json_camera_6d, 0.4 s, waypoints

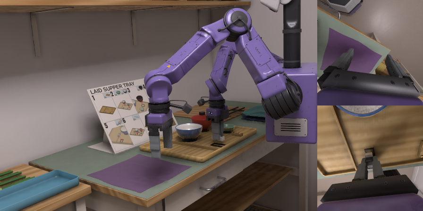R 244 125 1590, 7 98 20, 63 -20 75, 19. L 12 140 1233, 7 98 20, -37 21 -91, 94. Base. Camera 1304, -7 -98 -20
{"right": {"position": [0.244, 0.125, 1.590], "rotation": [-0.773, -0.077, 0.630, 0.631, -0.199, 0.750], "gripper": 0.019}, "left": {"position": [0.012, 0.140, 1.233], "rotation": [0.927, 0.014, -0.376, -0.370, 0.208, -0.905], "gripper": 0.094}, "base": [0.000, 0.000, 0.000]}

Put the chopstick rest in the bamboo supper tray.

{"right": {"position": [0.245, 0.128, 1.590], "rotation": [-0.773, -0.077, 0.630, 0.631, -0.197, 0.750], "gripper": 0.000}, "left": {"position": [0.012, 0.140, 1.233], "rotation": [0.927, 0.014, -0.376, -0.370, 0.208, -0.905], "gripper": 0.094}, "base": [0.000, 0.000, 0.000]}
